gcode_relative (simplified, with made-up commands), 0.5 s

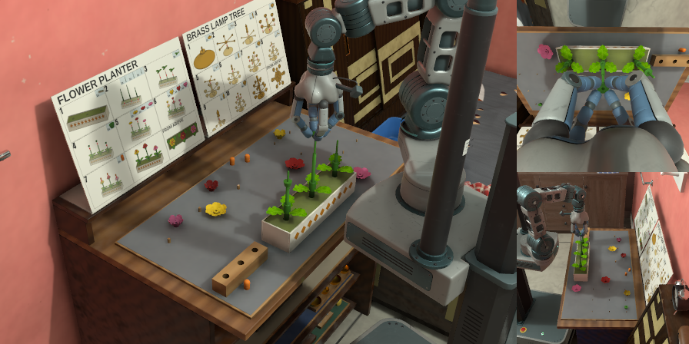R 335 99 264, 0 0 -100, 54 84 0, 15, tips 0 -17 157, 18 0 156, 0 17 157, -17 0 157. Camera -588 1130 1089, 61 -56 -57, -67 -74 1

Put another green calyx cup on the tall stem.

G91 G1 X0.2 Y0.3 Z-7.4 A0.0 B0.0 C0.0 S12.8
